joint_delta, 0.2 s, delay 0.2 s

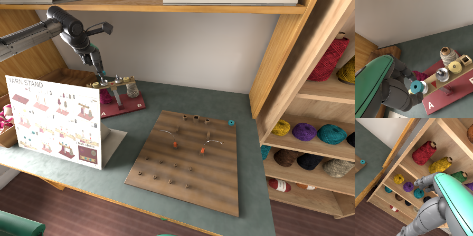R joints 49 90 7 118 97 -102 29, 352 -371 436, 0 1 -100, 100 0 0, 96, tips 15 -12 123, 21 106 124, 4 106 125, -13 107 122, -28 104 102. L joints 102 64 -88 78 64 -72 48, 610 460 240, -1 0 -100, -86 -52 1, 11, tips 15 -30 124, 15 -67 125, 7 -45 63, -10 -42 56, -22 -42 51. Torso joints 271. Base. Head 12 39. Camera 125 19 509, 70 17 -70, 21 -98 -2

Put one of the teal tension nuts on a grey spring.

R500506499499505504499500t500500500i500500500r500500500 L502488495450508521467489t501489497i502512497m500500500r500500500l500500500 T499 B500500500 E501500
